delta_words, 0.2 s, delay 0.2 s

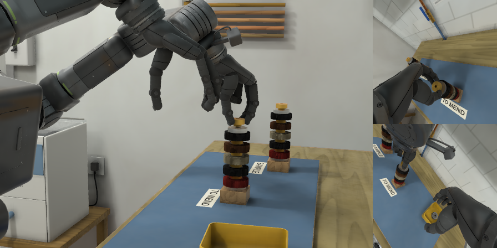R -5 113 826, 0 100 0, 99 0 14, 67, tips 15 5 124, 21 87 125, 4 88 125, -12 88 122, -27 90 109. L 109 172 1024, 0 100 0, -83 0 -56, 21, tips 16 -29 124, 24 -65 125, 6 -65 125, -10 -40 63, -21 -39 57. Camera 1233, 0 18 98, 100 -1 0

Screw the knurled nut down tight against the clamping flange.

R right 1 away 1 tipaway 0 close 1t500500500i500501500m500500500r500500500l500500500 L away 1 cw 54 close 16t501474490i498513496m499515494r500500495l500500496
